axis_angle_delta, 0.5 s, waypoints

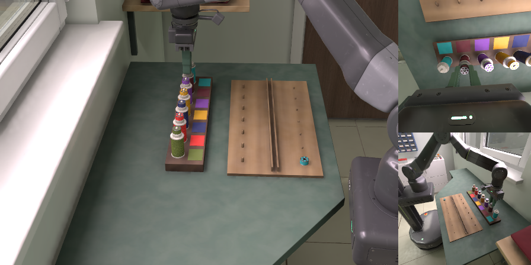R 600 -417 105, 0 0 -100, -11 99 0, 20. Camera 309 893 813, 16 -81 -57, -98 -18 -2

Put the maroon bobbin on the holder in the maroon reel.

position: -0.1 0.0 -0.4; gripper: 3.4
